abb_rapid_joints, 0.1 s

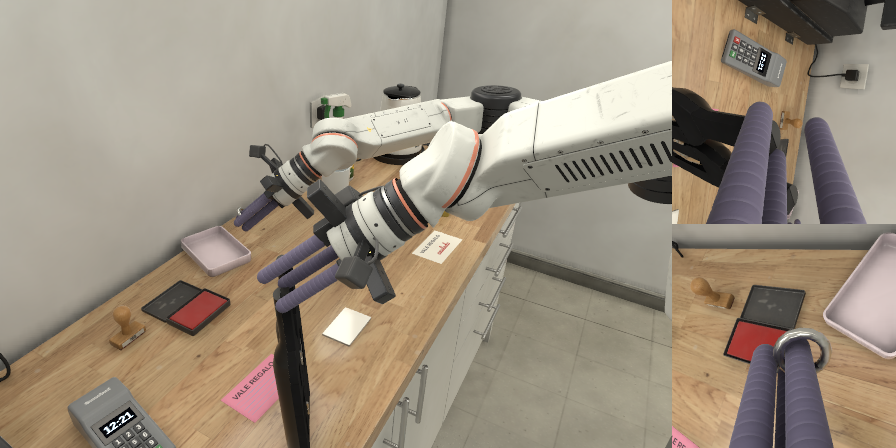R joints 76 77 103 95 47 53 2, 753 -533 162, 76 -9 -64, 9 -96 25, 9. L joints 143 -3 43 91 -81 -37 8, 734 -118 311, 77 -19 -61, 60 -11 79, 29. Torso joints 795. Camera 787 349 680, -21 -83 -52, -97 25 0
T_ROB_R: MoveAbsJ [76.4,76.8,103.0,94.7,46.5,53.2,2.4], vmax, fine, tool0;
T_ROB_R: g_MoveTo 9.4;
T_ROB_L: MoveAbsJ [143.1,-3.1,43.1,91.1,-80.7,-37.5,7.6], vmax, fine, tool0;
T_ROB_L: g_MoveTo 28.8;
Set_torso [794.9];

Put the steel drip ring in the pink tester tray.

T_ROB_R: MoveAbsJ [77.4,73.9,103.7,83.1,60.2,52.8,-6.5], vmax, fine, tool0;
T_ROB_R: g_MoveTo 0.0;
T_ROB_L: MoveAbsJ [142.5,-3.4,43.0,90.8,-80.3,-37.7,7.0], vmax, fine, tool0;
T_ROB_L: g_MoveTo 17.5;
Set_torso [794.0];
